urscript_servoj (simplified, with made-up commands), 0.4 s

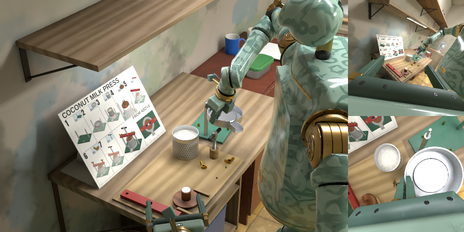R joints 69 91 -108 137 58 -78 -53, 269 -409 171, 26 -21 -94, -66 -75 -2, 3. L joints 3 51 -3 107 -69 79 -98, 380 225 343, 16 -98 -7, -99 -16 5, 110. Torso joints 505. Base. Camera 322 1128 1175, 5 -84 -54, -100 -5 -2
right: servoj([1.2042, 1.5859, -1.8882, 2.3984, 1.0205, -1.3629, -0.9232])
right: rq_move(247)
left: servoj([0.0486, 0.8892, -0.0581, 1.8636, -1.2024, 1.3761, -1.7072])
left: rq_move(0)
set_torso([0.505])
set_base([0.000, 0.000, 0.0000])

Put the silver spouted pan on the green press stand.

right: servoj([1.0860, 1.8104, -1.9387, 2.2612, 0.7859, -0.8454, -1.5278])
right: rq_move(255)
left: servoj([0.0504, 0.8889, -0.0597, 1.8622, -1.2033, 1.3760, -1.7068])
set_base([0.000, 0.000, 0.0001])
